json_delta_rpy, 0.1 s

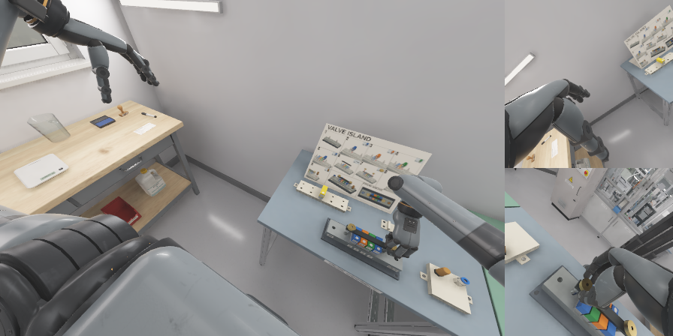R 539 -278 109, 1 0 -100, -99 -15 -1, 24, tips 17 27 123, 25 68 124, 6 67 124, -13 40 67. L 329 509 553, 0 0 -100, -100 0 0, 96, tips 17 13 122, 29 -106 123, 6 -107 125, -18 -107 121. Base. Camera 118 41 720, 58 35 -73, 51 -86 0

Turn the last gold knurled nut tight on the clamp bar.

{"right": {"position": {"x": -0.3, "y": 0.0, "z": 0.1}, "rotation": {"roll": 0.0, "pitch": 0.0, "yaw": -11.0}, "grip": 0.20}}
